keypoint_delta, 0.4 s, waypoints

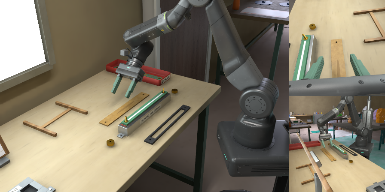R -115 614 1126, -42 67 -61, -82 0 57, 62. Base. Camera 705, -1 49 87, 100 3 0

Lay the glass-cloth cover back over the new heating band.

R500575500499500499499500499 B500500500
